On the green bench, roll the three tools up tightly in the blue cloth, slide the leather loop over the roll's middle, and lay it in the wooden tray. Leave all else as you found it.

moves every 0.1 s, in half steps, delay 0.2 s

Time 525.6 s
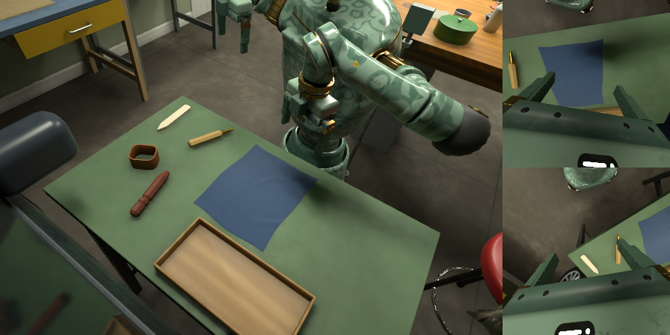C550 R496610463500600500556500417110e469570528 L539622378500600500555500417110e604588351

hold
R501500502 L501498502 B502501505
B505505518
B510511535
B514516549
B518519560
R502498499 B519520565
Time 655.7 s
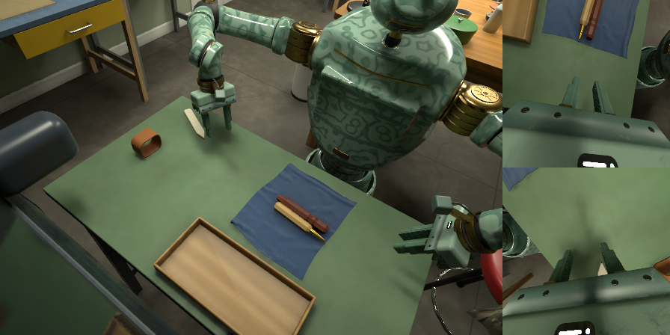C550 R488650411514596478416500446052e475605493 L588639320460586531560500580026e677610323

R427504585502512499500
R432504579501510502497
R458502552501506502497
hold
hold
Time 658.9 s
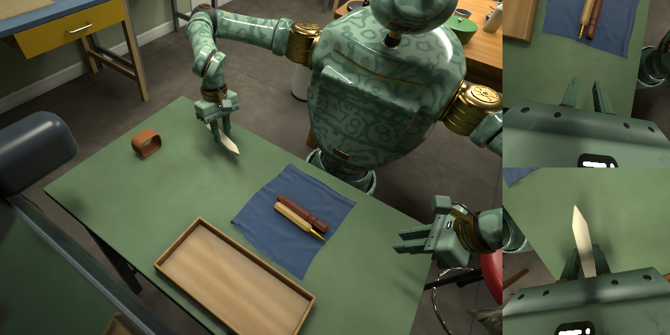C550 R494654403516597480423500436025e474607487 L588639320460587530560500580026e677610323

R573500418500488500500
R572500416500488500500
R573500418497486499500
R573500418497486499500
R571500419497488499500
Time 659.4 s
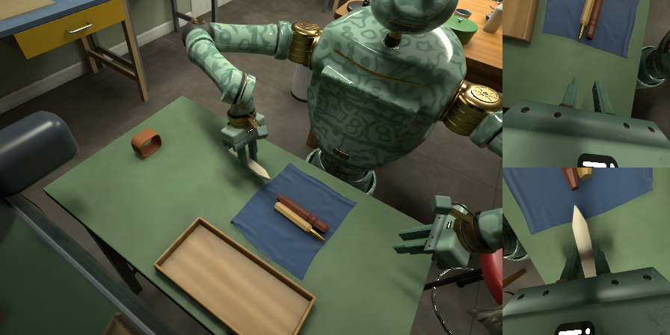C550 R513654381518597483431501428025e472606459 L588639320460587530560500580026e677610323

R570500417497488499500
R572500416498488501500
R572500416500488500500
R570502420499488498500
R549514441497492499500
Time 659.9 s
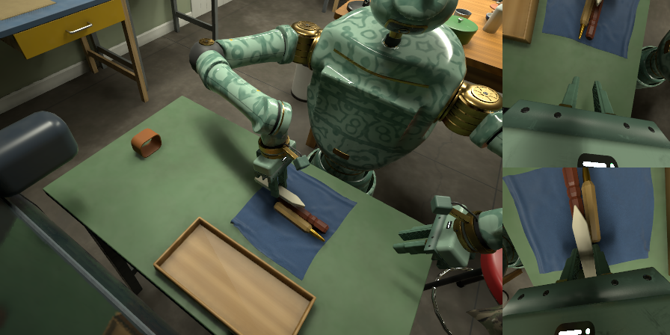C550 R532655360520597485440500420025e481606431 L588639320460587530560500580026e677610323

R527526465497496499513
R512520485
hold
R500500500498500501500
hold
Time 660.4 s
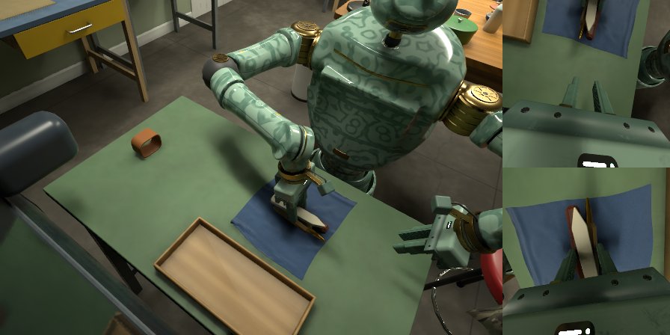C550 R542659349522597486444501417038e490608417 L588639320460586530560500580026e677610323

hold
hold
R501472502 L488510537498500497500
R502450511500500500496 L477520573494502494500
R505458540499502498500 L472524591493502493500
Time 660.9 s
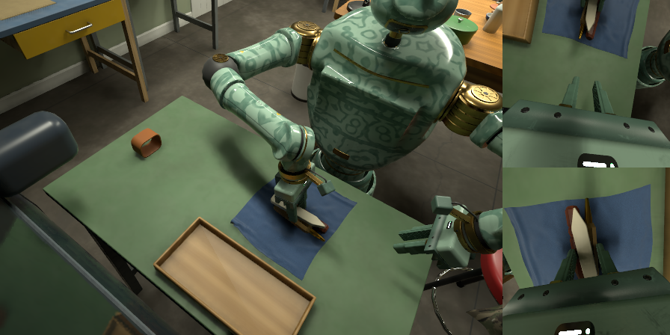C550 R542658349521597486444500417038e490608417 L588639321460587530560500580026e677610323

R508484574498506497492 L470524589494502492500
R508496588497508495500 L470524589496504493500
R509500590497506495497 L470524589496504493500
R512500590497506495500 L472524588494502494500
R510502592498506494500 L471526586494502494500
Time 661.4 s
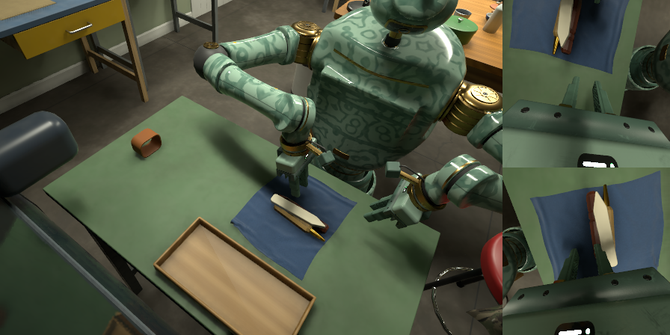C550 R543651364523596482441499419027e484605425 L580646344467591526562500578026e670612321

R510516587498508494500 L473536583496504493500
R509528575498506494500 L477544573496504493500
R507522546499504496500 L487530545497502495500
R502508518501502497497
R502500503500500500500
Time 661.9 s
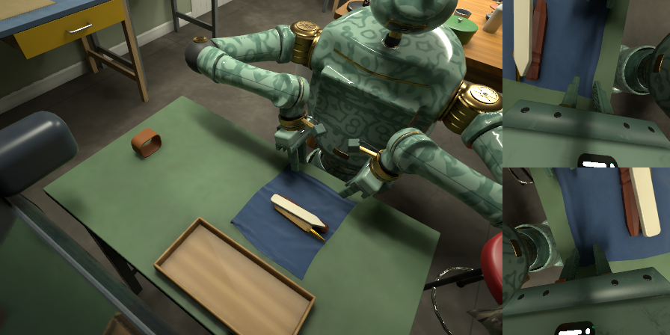C550 R546655385526594478436500423027e476610441 L573655365474594522564500577026e651616317

hold
R500500500
hold
hold
L501500502
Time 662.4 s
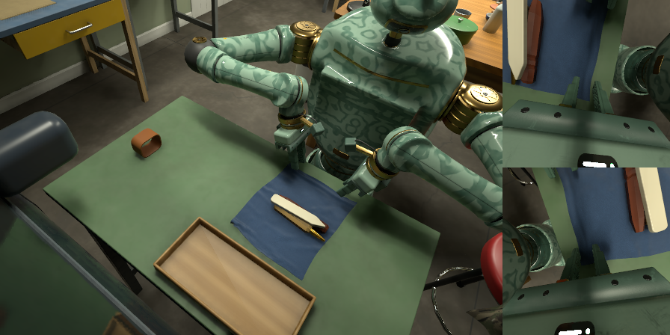C550 R546656386526594478436500423024e475611443 L573656366474594522564500577026e649616317

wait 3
R501528502 L499530498
R502554503 L498556497
R502552503 L498554497
R501532502 L500532500
R501514502 L501514502
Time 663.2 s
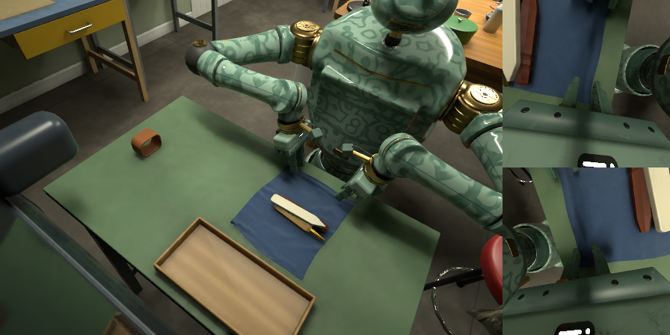C550 R546662386526594478436500423024e475614443 L573662365474594522564500577026e650620318

L501508502500500500497
hold
hold
hold
hold
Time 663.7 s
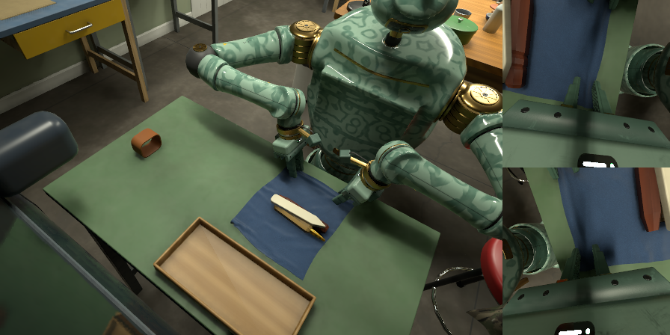C550 R546665386527594477436500423024e475616443 L572665365473594522564500576023e650622318

hold
R497508499 L498506497
R495506496501500502496 L496504493500498500497
R494504494 L494504492
R493504493500500500492 L494504492499500498495
R496504493 L496504493
R496504493501500502495 L495504496500500500495
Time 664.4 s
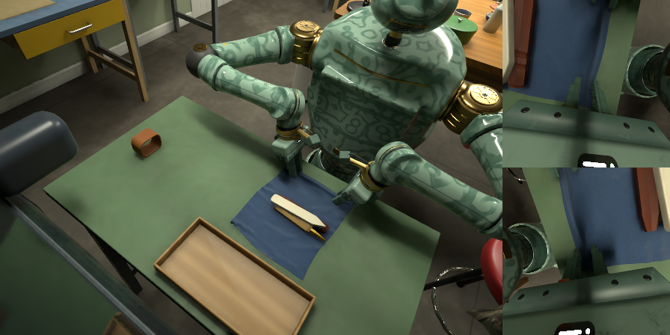C550 R545665385526594478436500423015e475616443 L572665364473594522564500577016e650622318

R496504493501500502500 L497504495
R495504496500500500497 L496504493500500500497
R495504496
R495504496500500500495 L495504496
hold
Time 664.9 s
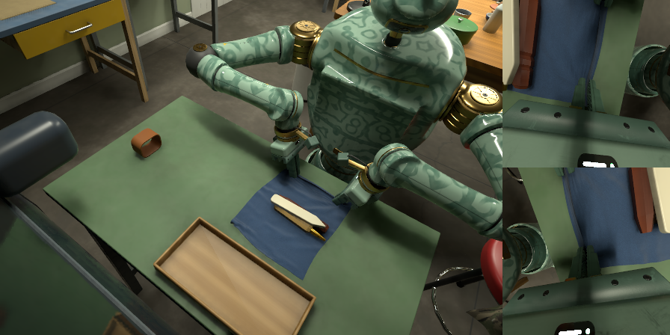C550 R544665384527594478436500423005e475616443 L571665363474594522564500577007e650621318

R498506497 L497504495
R498506497 L498504497
hold
hold
hold
hold
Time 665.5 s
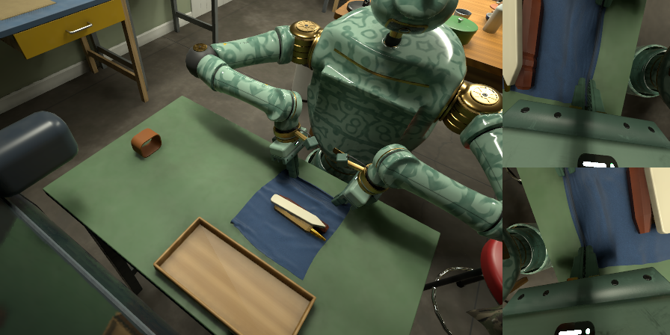C550 R544665383527594478436500423002e475616443 L570665362474594522564500577007e649621318

R496482498 L498480497
R493458493502500499500 L496454493502500499500
R487440484508500494500 L487438484507500493495
R482436476515500490500 L480434477514500488500
R473440467519500485500 L470436465519500485500
R475454469516500487500 L471452467516500487500
